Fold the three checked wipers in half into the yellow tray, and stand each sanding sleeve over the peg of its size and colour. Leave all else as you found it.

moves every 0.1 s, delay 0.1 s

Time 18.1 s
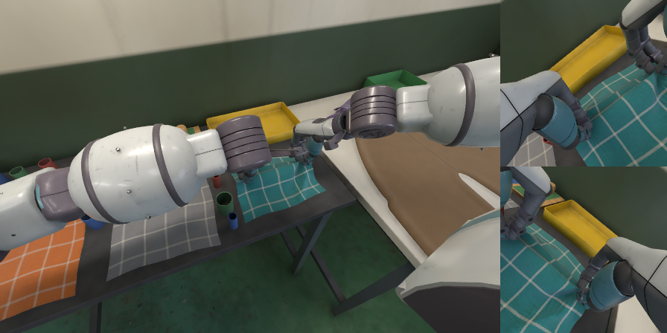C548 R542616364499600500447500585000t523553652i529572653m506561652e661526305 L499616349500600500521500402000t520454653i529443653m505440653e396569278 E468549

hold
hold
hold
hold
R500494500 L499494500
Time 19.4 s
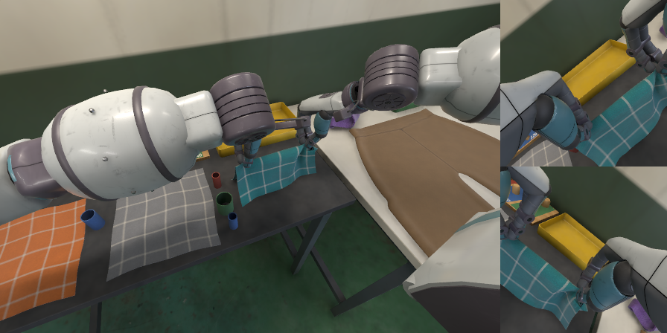C548 R542596364499600500447499585000t523553652i529572653m506561652e663523300 L499596349501600500521500402000t520454653i529443653m505440653e396560281 E468549

R501474503501500501500 L499474503501500501500e499483504
R500475508502500501500 L499475508502500501500m501507496e499482504
R499477513503500502500 L498477512504500501500
R497482518504500502500 L497483517504500501500
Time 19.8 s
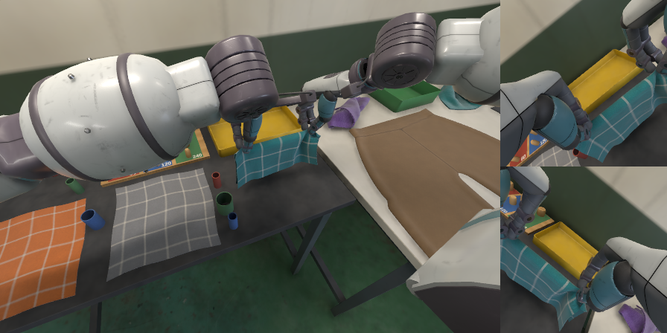C548 R542586367498600503447496585000t523553652i529572653m506561652e663522299 L499586352499600504521504402000t520454653i529443653m505440653e397553283 E468549

R497486522505500503500 L496487521505500501500
R496491524505500503500 L495491523506500501500
R495494525506500504500 L494494524507500501500e499495500
R495497525506500504500 L493496525507500502500e498493500
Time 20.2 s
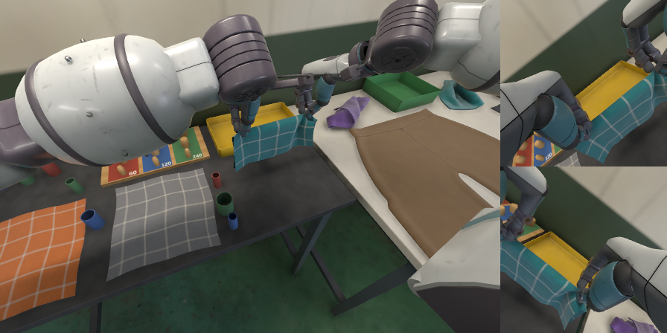C548 R540581377493599510447488584000t523553652i529572653m506561652e662523301 L497581361498599512520512403000t520454653i529443653m506440653e397550284 E468549

R495498525506500503500 L493497525507500501500
R495498526505500503500 L494499525506500501500
R494499526505500503500 L493500525506500501500
R495500523505500503500 L494500523505500501500
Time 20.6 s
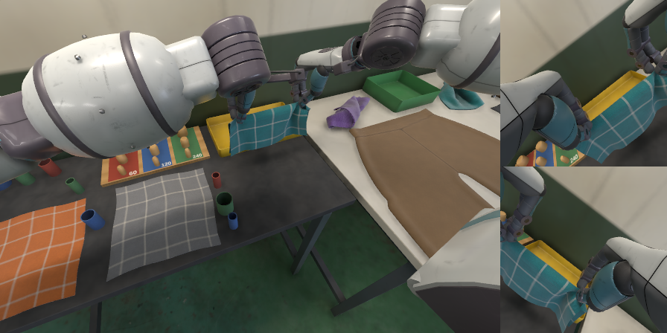C548 R537580389489598517448480583000t523553652i529572653m506561652e660527306 L494580372496598520520520404000t520454653i529443653m506440653e398549284 E468549

R496500520504500502500 L494501520504500501500e501499501
R497500516503500502500 L496501516504500500500e500498500
R498500511 L497500511503500500500
R499500506 L498501506
